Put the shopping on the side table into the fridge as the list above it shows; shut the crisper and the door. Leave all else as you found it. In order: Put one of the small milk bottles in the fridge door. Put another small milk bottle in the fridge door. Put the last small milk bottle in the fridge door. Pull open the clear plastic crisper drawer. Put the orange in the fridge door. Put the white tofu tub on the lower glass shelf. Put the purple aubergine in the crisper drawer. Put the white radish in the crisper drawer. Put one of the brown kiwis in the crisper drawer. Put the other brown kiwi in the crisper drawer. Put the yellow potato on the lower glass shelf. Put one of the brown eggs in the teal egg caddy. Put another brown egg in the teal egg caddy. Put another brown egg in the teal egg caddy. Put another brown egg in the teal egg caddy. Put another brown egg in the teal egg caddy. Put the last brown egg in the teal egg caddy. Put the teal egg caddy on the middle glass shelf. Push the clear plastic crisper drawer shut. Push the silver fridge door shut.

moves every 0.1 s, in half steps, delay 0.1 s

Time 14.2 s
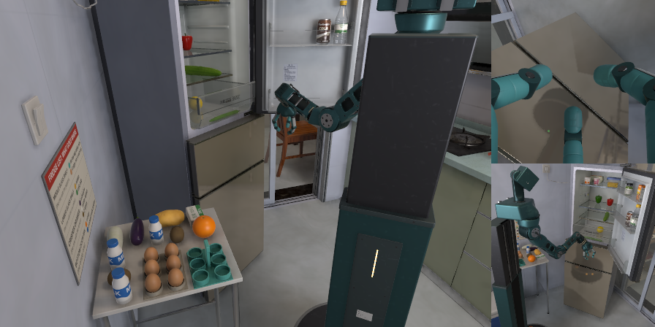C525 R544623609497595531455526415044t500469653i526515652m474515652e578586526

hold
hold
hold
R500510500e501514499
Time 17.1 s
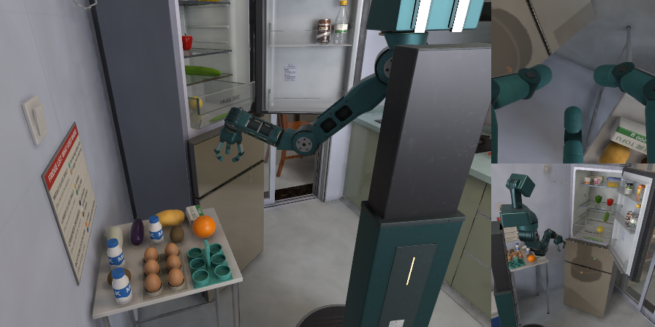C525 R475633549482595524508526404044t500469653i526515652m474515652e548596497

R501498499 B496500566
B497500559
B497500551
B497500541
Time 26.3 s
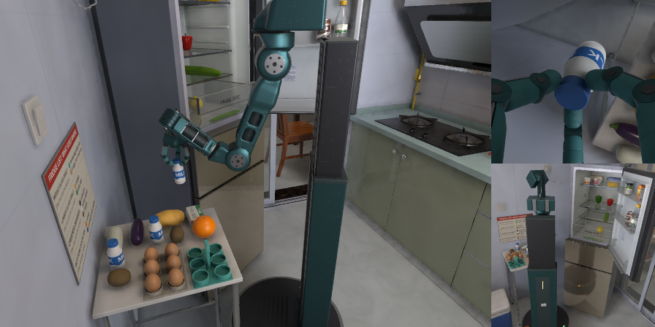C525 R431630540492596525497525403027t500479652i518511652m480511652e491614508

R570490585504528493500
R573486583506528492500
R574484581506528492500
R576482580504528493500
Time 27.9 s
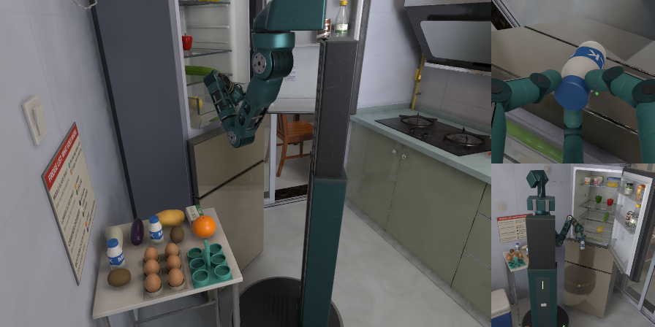C525 R492604608522593530423536447027t500479652i518511652m480511652e492606543

R576446563508522500500
R576444560508520500500i484492492
R578442559510520499500i484492492
R576444557510518499500i484492492
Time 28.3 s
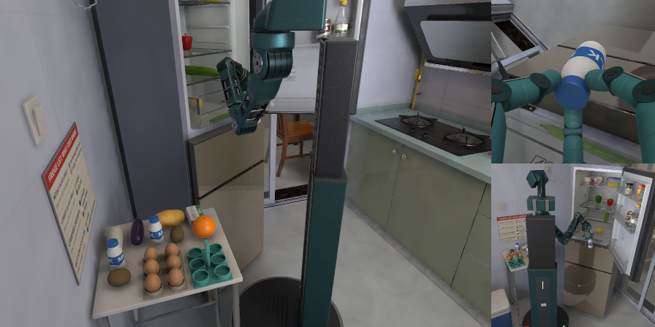C525 R509593622527591531415537463027t500479652i518511652m480511652e495599558

R578444556513516499500i484492492
R578442556513514499500t500512495i484492492
R578442556514512498500i484492492
R578442556516512499500i484492492
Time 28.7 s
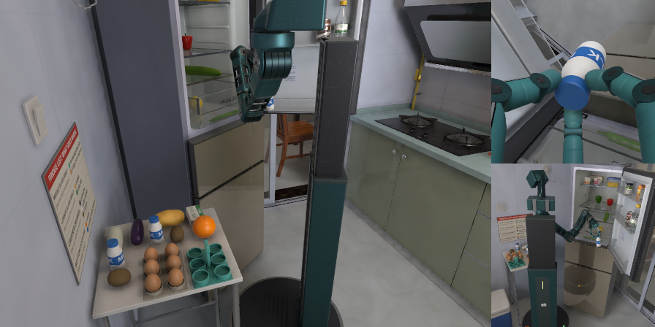C525 R526580634531588535412540476027t500479652i518511652m480511652e502590570

R576446557517510500500i484492492
R576450563518508499500i484492492
R572464570516504502500i484492492
R563480575511498503500i484492492
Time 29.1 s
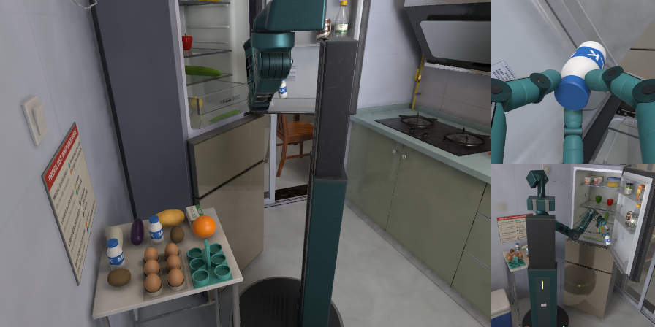C525 R545569650533584544410542488027t500479652i518511652m480511652e513578581

R546504572500490506500i484492492
R528528564490482507500i484492492
R510542551481476507500i484492492
R500550538474474505500i484492492
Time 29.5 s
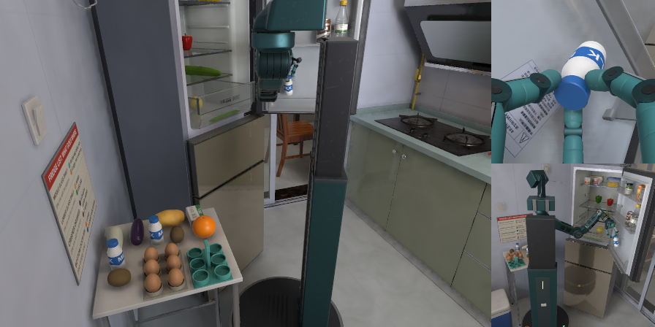C525 R552572663526587542410537478027t500479652i518511652m480511652e520572584

R495554527473474503500i484492492
R494556520477476502500i484492492
R495552513483482502500i484492492
R497546508490490501500i484493492
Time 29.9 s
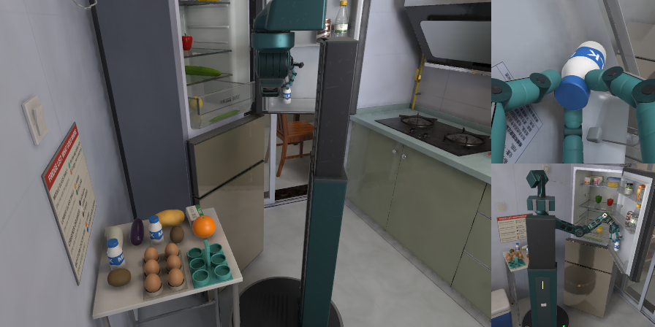C525 R552585669517595528415528455027t500479652i518511652m480511652e524567587

R500536506496496501500i484493492
R500526503499498501500i484493492
R500512500i484493492
Ri484493492
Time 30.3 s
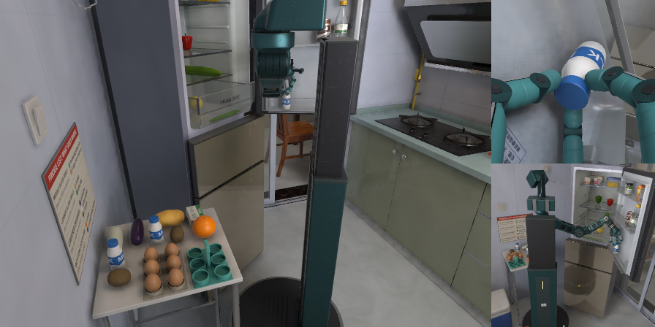C525 R552591670515595526416527453027t500479652i518511652m480511652e524568586

Ri484493492
Ri484493492
Rt500509496i488494494m513492493
R500500500t500503499i496498498m505497498
Rt500499500i501500500m499500500
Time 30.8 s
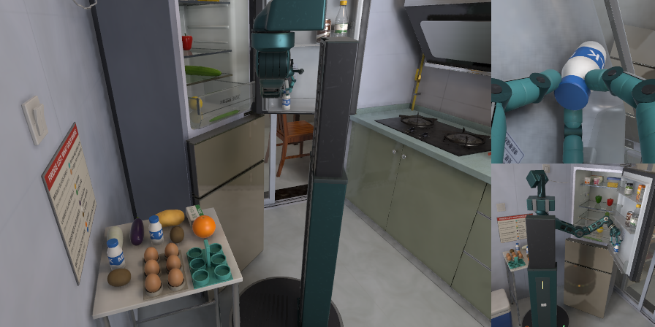C525 R552591670515595527416527453027t500479652i518511652m480511652e524568586

R500500500t500499500i501501500m499501500
Rt500498500i502501500m499501500
R499500499t500498500i502501500m498501500
Rt500494500i505503500m495503500
Rt500493500i506504500m494503500
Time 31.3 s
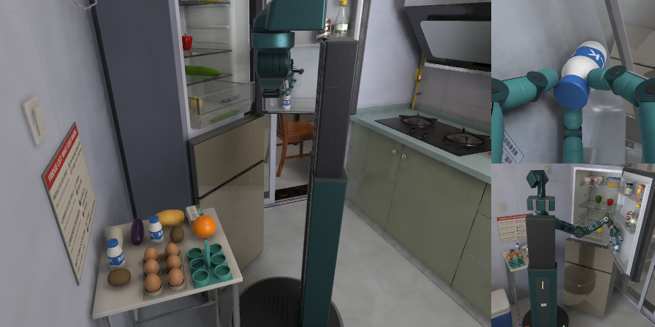C525 R552591670515595527416527453033t500475653i521512652m478513653e524568586

hold
Rm498501500
hold
hold
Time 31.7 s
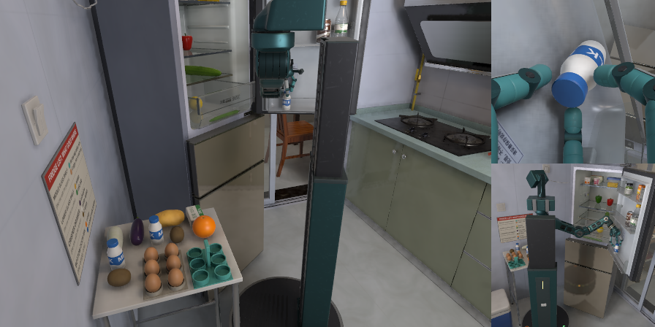C525 R551592670515595527416527453046t500469653i527515652m473516653e524569586

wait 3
R500496497
R499478496
R497458489499500499500
R495448472497504497500
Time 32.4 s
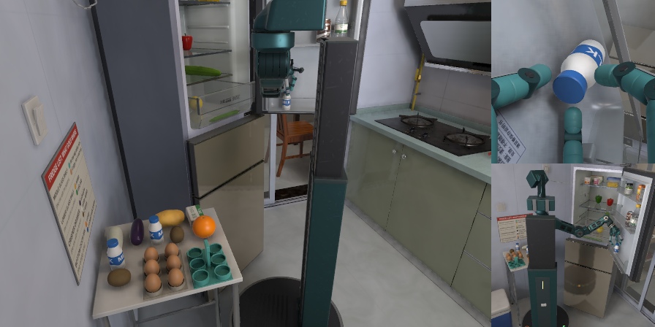C525 R551589669515595526416527453046t500469653i527515652m473516653e524568586

R494450450495506494500t500501500m501500500
R488460429492508491500
R474470414490508490500
R449478416493502490500
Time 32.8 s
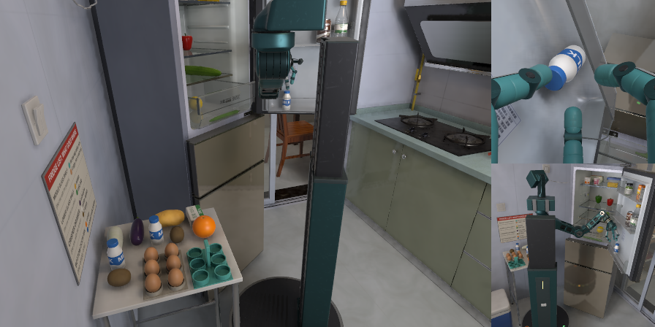C525 R549578654522595521415530456045t500470653i527515652m473515653e520572585

R426482427496496493500
R410486437500490497500
R403488443503486500500
R400490449507484502500
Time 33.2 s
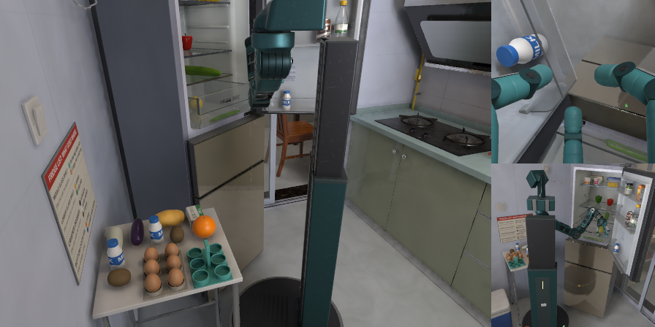C525 R533575642524594523419532452045t500470653i527515652m473515653e512578581

R399490452511482503500
R399490452511478503500
R400490449511476506500
R400490449511476506500
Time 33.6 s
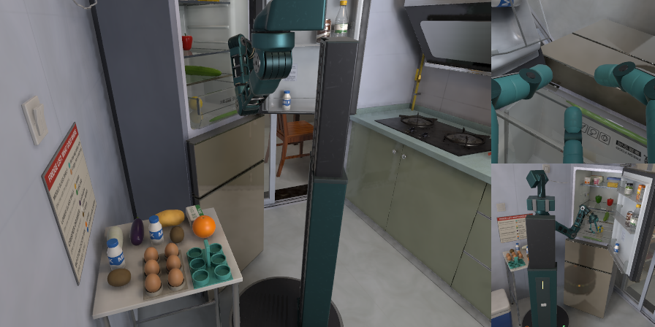C525 R511573631518592534426535443045t500470653i527515652m473515653e499584574

R402490449511474506500
R405490446511472506500
R407490442513470507500
R410492439511468506500
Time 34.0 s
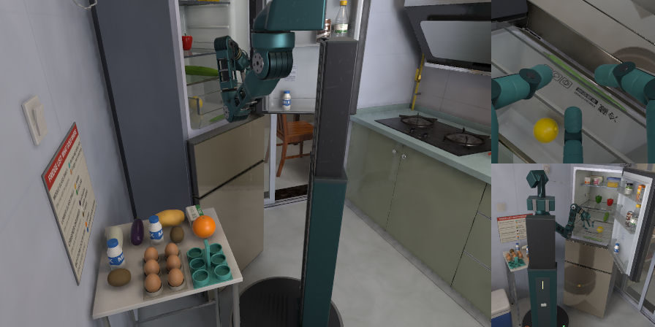C525 R490570620506589545437538432045t500470653i527515652m473515653e487588566

R411492438510468505500
R413494434508468506500
R416494431507466504500
R417498427507464502500
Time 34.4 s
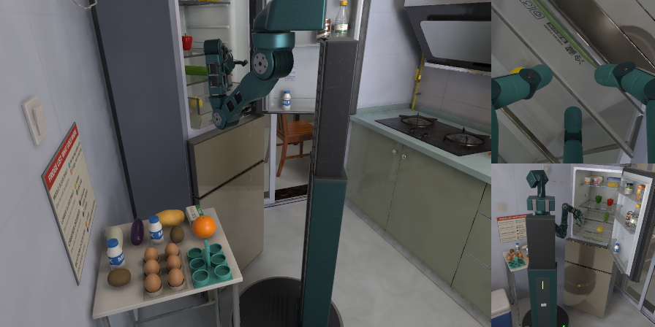C525 R470568606491585552453542422045t500470653i527515652m473515653e477591555

R420502424506464500500
R426506422502464496500
R427514420499464493500
R432522419496464490500
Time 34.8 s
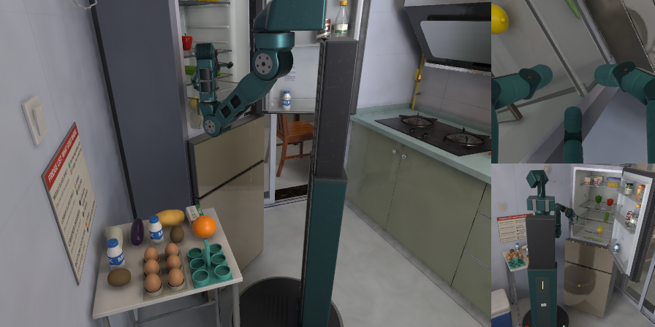C525 R452569589479584550477545414045t500470653i527515652m473515653e469594542

R434528419496464487500
R439536418495466483500
R440542416493468481500
R443544416494468479500
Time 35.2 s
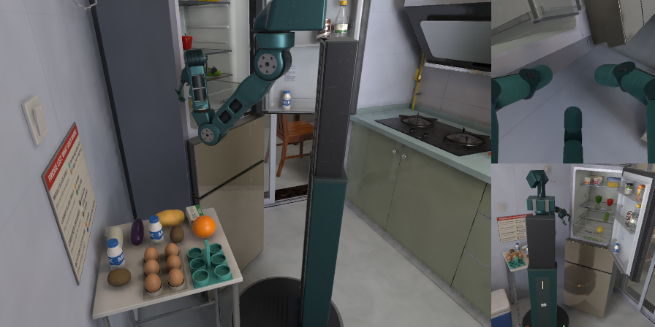C525 R437577569477589540508543410045t500470653i527515652m473515653e466598525

R444546418494470479500
R446548416494472479500
R447548415492472480500
R452548414492474480500
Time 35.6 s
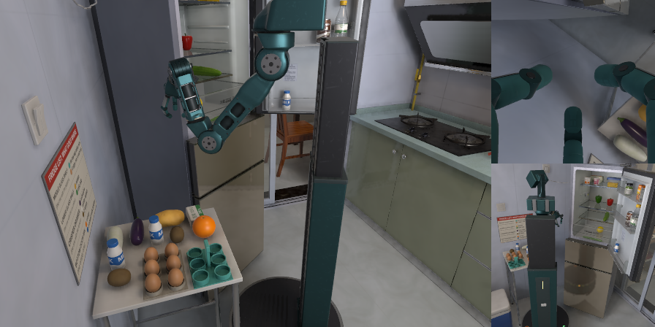C525 R426587553483593533531537412045t500470653i527515652m473515653e467600516

R456550412492478483500
R457550411493480484500
R459550410495480486500
R463550408495482489500
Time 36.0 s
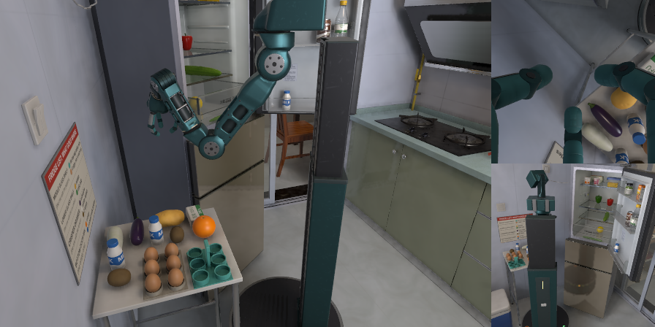C525 R417598533491596526550527418045t500470653i527515652m473515653e468601506

R466548408495484491500
R467548407496486493500
R470548404497486494500
R473548404497486497500
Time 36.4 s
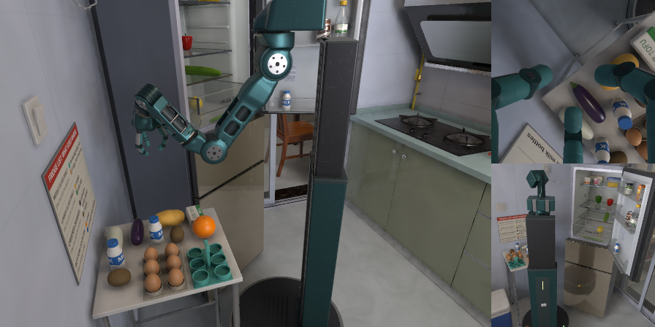C525 R409609513496597523561521423045t500470653i527515652m473515653e469602498

R476548405497488500500
R477548403497490503500
R480546403496490504500
R482546402494490505500
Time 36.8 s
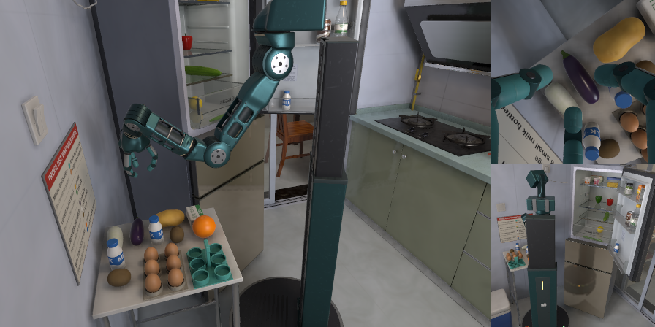C525 R404620489493598521568520429045t500470653i527515652m473515653e472601487

R484546402494490508500
R487546399494492511500
R490546399493492513500
R491544401493492513500
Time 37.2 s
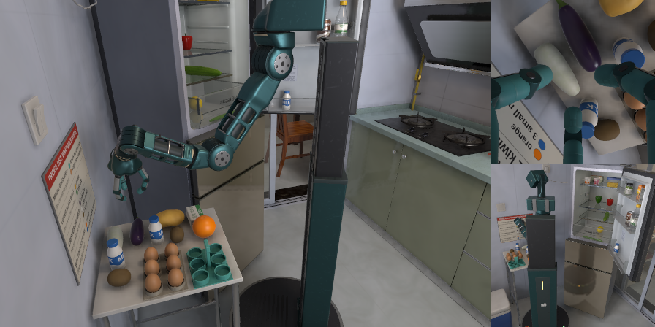C525 R401629469487598517571522433045t500470653i527515652m473515653e473600481

R493542402491492514500
R497540407490492515500
R500536415488492514500
R501528431490492512500
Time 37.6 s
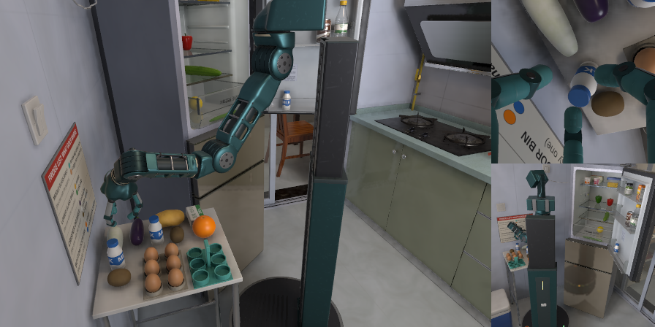C525 R399639448476596510572525436045t500470653i527515652m473515653e476598473

R500520448490494510500
R501512472
hold
hold
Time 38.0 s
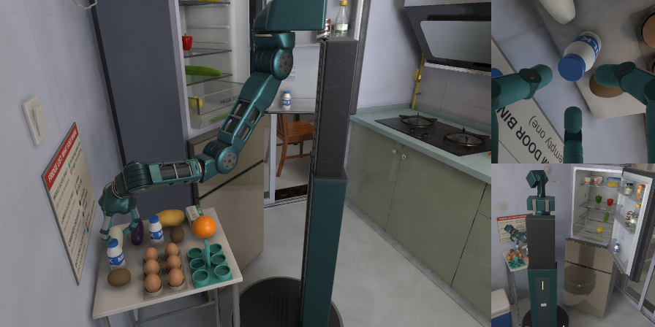C525 R399642439470595504573526437045t500470653i527515652m473515653e478597470

hold
hold
hold
R493522501
R487542501
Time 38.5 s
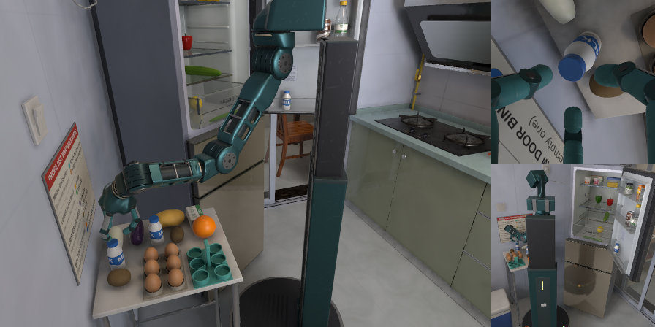C525 R399642439470595504573525437045t500470653i527515652m473515653e478597470

R486546502
R489538503t500504500i498499501m503498500
R491530503t500506500i496498501m505497500
R493522501t500506500i496498500
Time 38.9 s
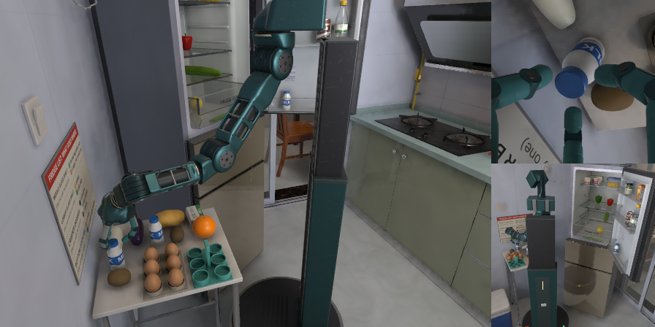C525 R396651439471595504573525437044t500470653i527515652m474515653e476596469

R496512501t500506500i495497500m505497500
Rt500506500i495497500m505497500
Rt500506500i495497500m505497500
Rt500501500i495497500m501500500
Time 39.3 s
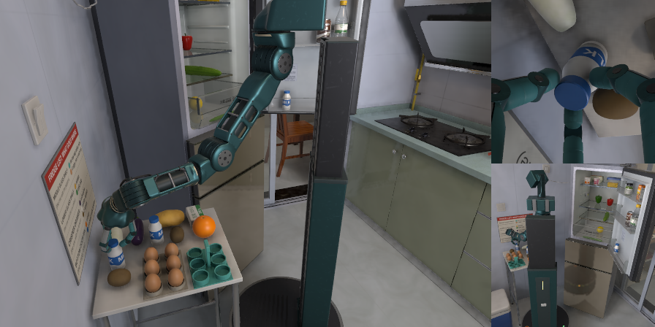C525 R395654440470595504573525437030t500478653i521512653m480512653e475595469

Rt500506497i493496497m507496497
Rt500511494i488493493m513493493
Rt500515492i483490490m518489490
Rt500514494
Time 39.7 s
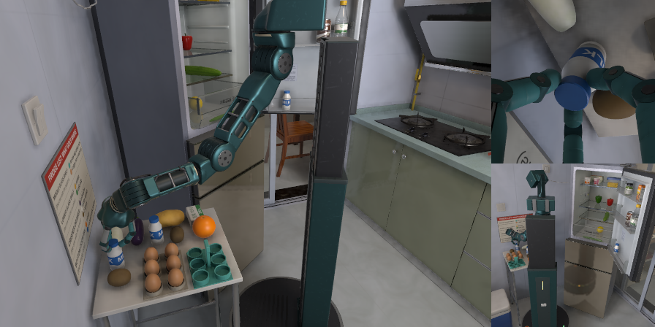C525 R395654440470595504573525437028t500479653i520511653m480511653e475595469

hold
hold
R504484510502504496500
R509466524500508489500
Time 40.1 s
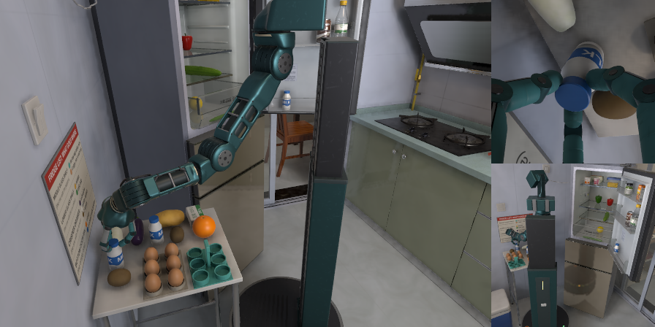C525 R396654440471595504573525437026t500480652i519511652m481511652e475595469

R513446546500514486500
R517436564499518484500
R515436582499520490500
R511444597500524494500
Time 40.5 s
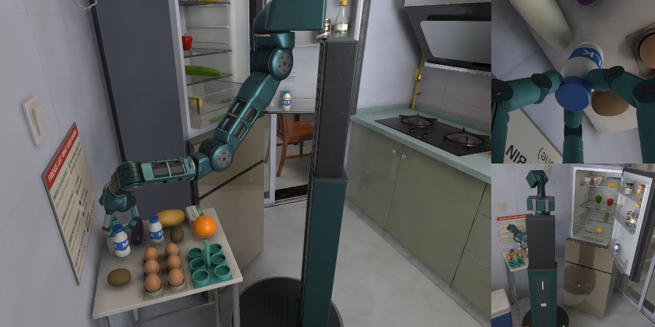C525 R398644449480598506569519430026t500480652i519511652m481511652e474597473

R508456605501526499500
R508464608503528503500
R512472609503528503500
R520478608503526503500
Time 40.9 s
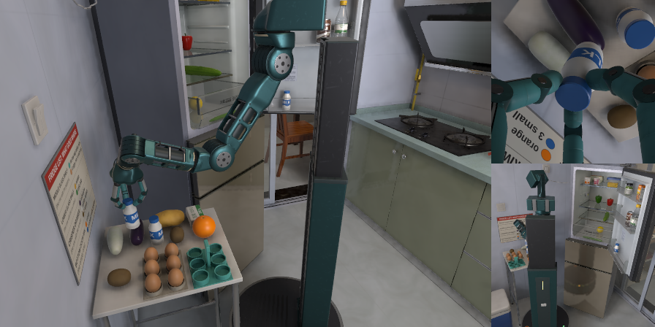C525 R401634471483598510555518418026t500480652i519511652m481511652e475601482

R527482610504526502500
R531486608504526502500
R535486607503526500500
R540486603504524499500
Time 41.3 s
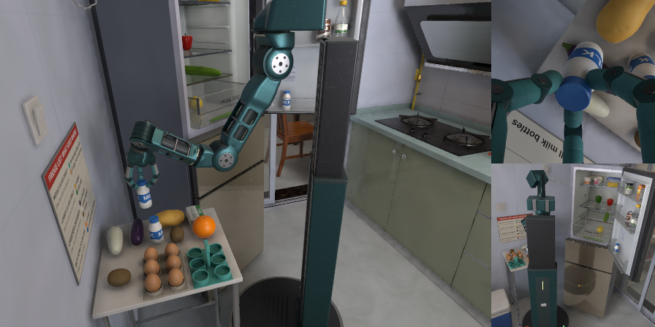C525 R407630497484597515535520409026t500480652i519511652m481511652e479607494

R544486602506524497500
R548488600506524497500
R550488599504522499500
R554486598506522497500i484492492
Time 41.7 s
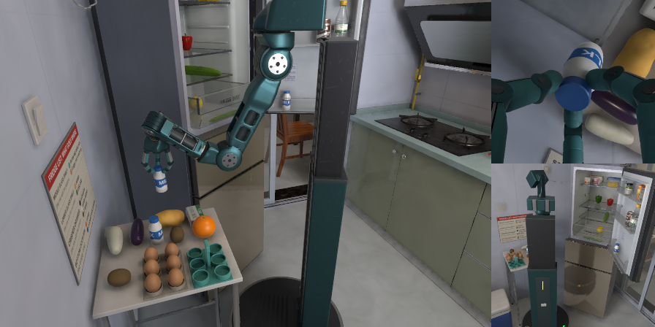C525 R416627517487597520520522405026t500480652i519511652m481511652e482610500

R557484595507524496500
R560484592507524496500
R564486591506522495500
R565484590506522495500i484492492m517489491
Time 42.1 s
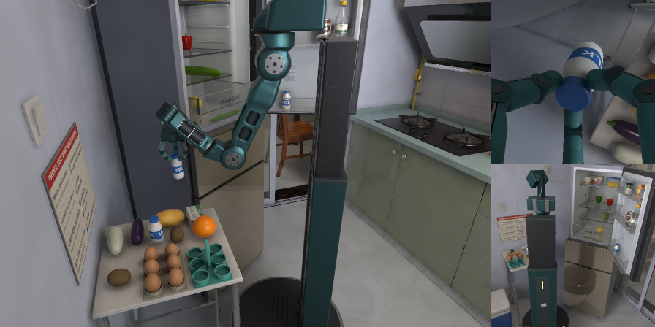C525 R430624540494596526502526403026t500480652i519511652m481511652e487612509

R568482587507524493500i484492492m517489491
R570480585507526493500i484492492m517489491
R571478584507528496500i484492492m517489491
R571476581506530497500i484492492m517489491
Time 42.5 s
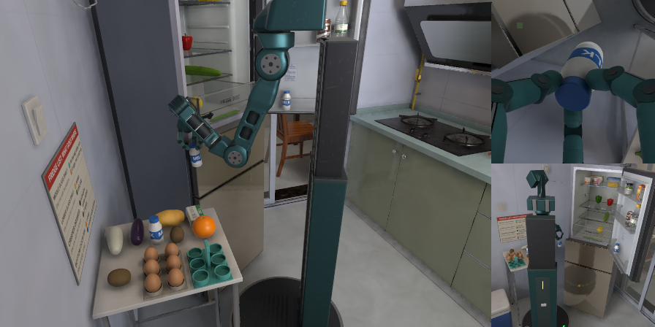C525 R443621557502596529488529405026t500480652i519511652m481511652e489613514

R571472581507532499500i484492492m517489491
R568470581507534502500i484492492m517489491
R570468583507536502500i484492492m517489491
R570466583507536502500t500512495i483492492m517489491
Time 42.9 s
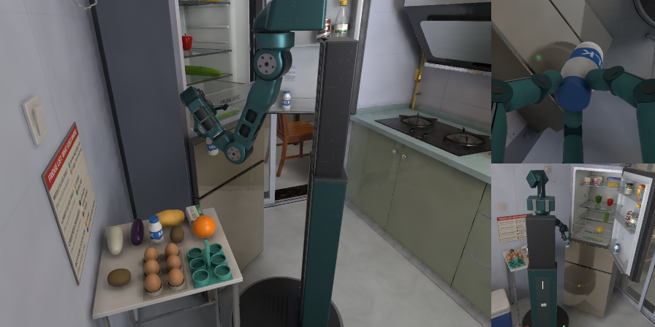C525 R459615575510594532466533412026t500480652i519511652m481511652e490612522

R570464580507536502500i483492492m517489491
R573462577508536503500i484493492m517489491
R573462574507534504500i484493492m517489491
R574460573507534504500i484493492m517489491
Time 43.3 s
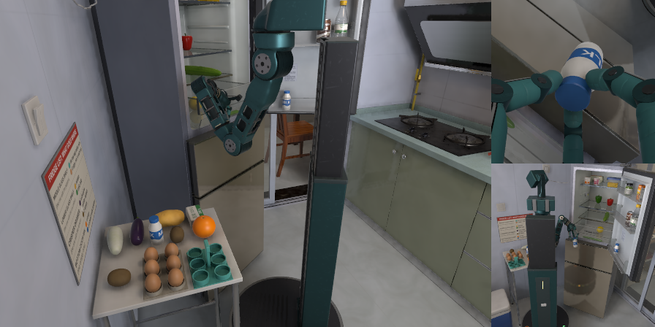C525 R475607593516593532443536426026t500480652i519511652m481511652e489609533

R576458571508532503500i484493492m517489491
R579458569507530502500i483493492m517489491
R579456566507528502500i483493492m517489491
R582454563507526502500i483493492m517489491
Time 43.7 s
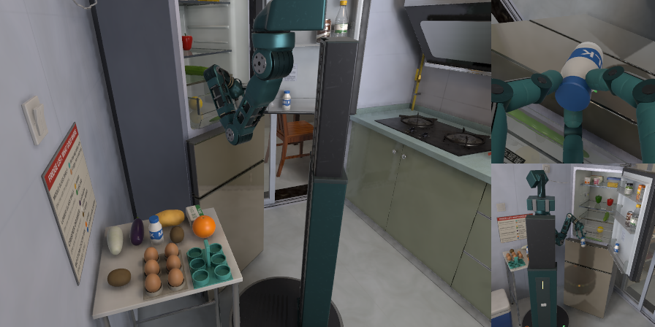C525 R492599609521592532426536444026t500480652i519511652m481511652e491604547

R585454560508524500500i483493492m517489491
R585454558508522500500i483493492m517489491
R583454556510518499500i483493492m517489491
R585452555511518497500i483493492m517489491
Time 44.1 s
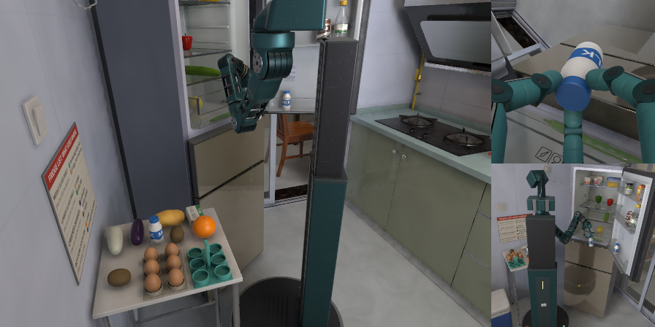C525 R510589622526591532417538460026t500480652i519511652m481511652e496596561

R588452552511516497500i483493492m517489491
R586452551511514497500i483493492m517489491
R586452551513512496500i483493492m517489491
R588452552514510495500t499512495i483493492m517489491
